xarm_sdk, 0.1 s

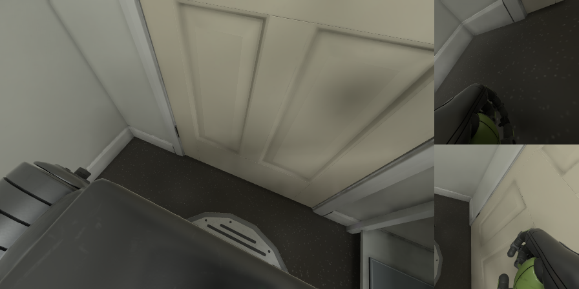R 297 -131 868, 1 0 -100, 57 82 0, 18, tips 17 24 106, 17 70 108, 7 44 74, -10 40 66, -21 39 59. L 135 355 28, -4 -5 -100, -64 -76 6, 4, tips 18 -33 106, 18 -59 108, 6 -45 62, -10 -43 56, -22 -42 51. Base. Head 25 56. Camera 83 30 972, 51 24 -83, 42 -91 0
right.set_servo_cartesian([296.9, -131.4, 867.9, 179.7, 0.2, 145.0])
right.set_gripper_position(156)
right.move_thumb(16.9, 24.1, 106.2)
right.move_index(17.4, 70.0, 107.7)
right.move_middle(6.5, 43.5, 73.8)
right.move_ring(-10.2, 40.3, 65.7)
right.move_little(-21.2, 39.2, 59.3)
left.set_servo_cartesian([134.6, 355.0, 27.6, 176.3, 0.0, -40.0])
left.set_gripper_position(39)
left.move_thumb(17.8, -32.6, 106.4)
left.move_index(18.1, -59.2, 108.2)
left.move_middle(6.1, -44.8, 62.3)
left.move_ring(-10.2, -43.3, 55.5)
left.move_little(-21.7, -41.6, 50.8)
base.move(0.0, 0.0, 0.0)
head.move(25.1, 56.0)

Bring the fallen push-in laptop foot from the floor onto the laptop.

right.set_servo_cartesian([296.9, -131.3, 867.9, 179.8, 0.2, 145.0])
right.set_gripper_position(158)
right.move_thumb(16.9, 24.3, 106.2)
right.move_index(17.4, 69.9, 107.8)
right.move_middle(6.5, 43.5, 73.9)
right.move_ring(-10.3, 40.3, 65.3)
right.move_little(-20.8, 39.3, 59.1)
left.set_servo_cartesian([135.8, 354.5, 57.1, 176.4, -0.1, -40.5])
left.set_gripper_position(0)
left.move_thumb(17.8, -36.6, 104.1)
left.move_index(19.4, -51.8, 104.7)
left.move_ring(-10.3, -43.6, 55.2)
left.move_little(-21.3, -41.5, 50.9)
base.move(-0.2, 0.0, 0.0)
